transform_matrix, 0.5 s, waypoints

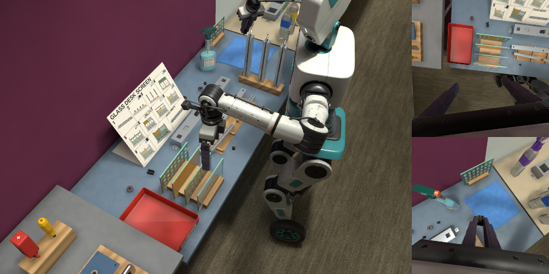R 417 -453 985, 20 -28 -94, -82 -57 0, 17. L 373 473 1107, 0 0 -100, 0 -100 0, 128. Base. Camera 192 1218 2108, 16 -62 -77, -97 -25 -1
right matrix: 0.537 -0.820 0.198 0.417 -0.771 -0.572 -0.279 -0.453 0.342 -0.003 -0.940 0.985; gripper: 0.017
left matrix: 1.000 0.000 0.000 0.373 0.000 -1.000 0.002 0.473 0.000 -0.002 -1.000 1.107; gripper: 0.128
base: 0.000 0.000 0.000

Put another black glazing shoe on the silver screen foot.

right matrix: 0.109 -0.993 0.038 0.479 -0.933 -0.116 -0.341 -0.333 0.343 0.002 -0.939 1.066; gripper: 0.000
left matrix: 1.000 0.001 0.000 0.373 0.001 -1.000 0.000 0.474 0.000 0.000 -1.000 1.107
